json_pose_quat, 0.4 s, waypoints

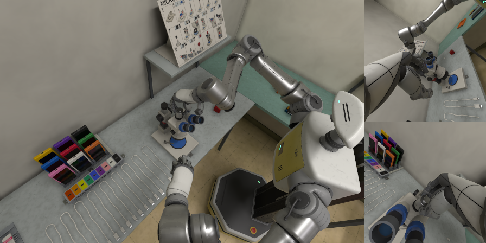R 641 3 315, 5 -1 -100, 98 -19 5, 26, tips 15 29 134, 25 71 135, 7 70 135, -11 47 60. L 547 279 339, 37 -40 -84, 6 91 -41, 48, tips 13 -19 134, 25 -83 135, 7 -83 135, -11 -44 71. Base. Camera 501 492 995, 13 -54 -83, -94 -34 7
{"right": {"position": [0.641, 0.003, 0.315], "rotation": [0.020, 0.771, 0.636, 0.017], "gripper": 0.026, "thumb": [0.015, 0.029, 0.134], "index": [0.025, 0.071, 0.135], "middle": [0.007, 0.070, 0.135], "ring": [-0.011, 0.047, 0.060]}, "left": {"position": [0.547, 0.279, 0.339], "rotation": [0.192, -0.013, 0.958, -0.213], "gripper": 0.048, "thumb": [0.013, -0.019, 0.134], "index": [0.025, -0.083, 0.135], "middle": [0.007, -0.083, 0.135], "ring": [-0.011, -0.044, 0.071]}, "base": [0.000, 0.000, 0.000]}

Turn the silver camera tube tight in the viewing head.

{"right": {"position": [0.642, 0.004, 0.315], "rotation": [0.029, 0.954, 0.299, 0.019], "gripper": 0.011, "thumb": [0.016, 0.049, 0.128], "index": [0.024, 0.062, 0.132], "middle": [0.006, 0.060, 0.131]}, "left": {"position": [0.547, 0.280, 0.339], "gripper": 0.047, "thumb": [0.013, -0.018, 0.134], "middle": [0.007, -0.082, 0.135]}}
